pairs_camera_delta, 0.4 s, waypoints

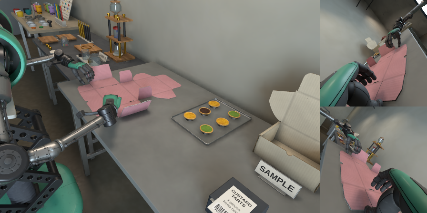R -232 13 999, -10 38 92, -6 -92 38, 47, tips 13 15 124, 21 77 125, 4 77 126, -12 78 122, -28 80 109. L -422 -145 1226, 46 85 24, -75 24 61, 47, tips 12 -16 124, 21 -77 125, 4 -77 125, -12 -78 122, -28 -80 109. Base. Camera 594, 5 -84 -54

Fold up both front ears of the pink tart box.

R: position x=-5 y=-10 z=+3 rotation rx=+0.1 ry=-0.1 rz=+0.3 grip=+8 thumb thumb_x=+4 thumb_y=-8 thumb_z=+1 index index_x=+0 index_y=+0 index_z=+0 ring ring_x=+0 ring_y=+0 ring_z=+0 little little_x=+0 little_y=+0 little_z=+0 | L: position x=+7 y=-3 z=-10 rotation rx=-0.4 ry=+0.0 rz=-0.1 grip=+8 thumb thumb_x=+3 thumb_y=+8 thumb_z=+0 index index_x=+0 index_y=+0 index_z=+0 ring ring_x=+0 ring_y=-1 ring_z=+0 little little_x=+0 little_y=+0 little_z=+0 | base forward=+0 left=+0 turn_left=+0.0
